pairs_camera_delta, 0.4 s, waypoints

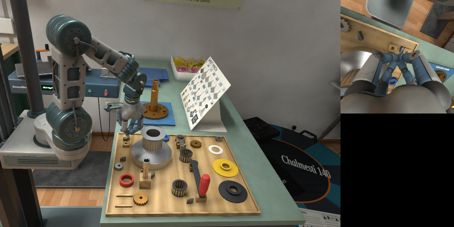R -177 71 1089, -18 77 61, 33 -54 77, 5, tips 0 -11 157, 12 0 157, 0 12 157, -12 0 157. Base. Camera 1550, 10 -86 -50

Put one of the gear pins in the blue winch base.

position x=+70 y=-73 z=+106 rotation rx=-4.3 ry=+10.2 rz=+4.6 grip=-5 thumb thumb_x=+0 thumb_y=+11 thumb_z=-6 index index_x=-17 index_y=+0 index_z=-10 middle middle_x=+0 middle_y=-17 middle_z=-10 ring ring_x=+17 ring_y=+0 ring_z=-10 | base forward=+0 left=+0 turn_left=+0.0
